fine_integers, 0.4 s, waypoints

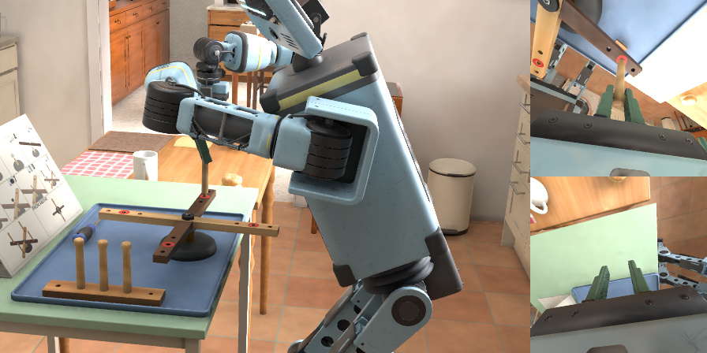R 400 -406 217, 1 1 -100, -100 1 -1, 35. L 362 -157 194, -30 -14 -94, 41 -91 0, 19. Base. Camera 46 1662 759, 8 -95 -32, -99 -10 4
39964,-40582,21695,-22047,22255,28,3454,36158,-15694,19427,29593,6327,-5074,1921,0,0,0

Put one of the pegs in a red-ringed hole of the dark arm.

40001,-40561,21622,-22047,22254,23,3454,36206,-15567,19183,29542,6311,-5128,0,-6,2,1
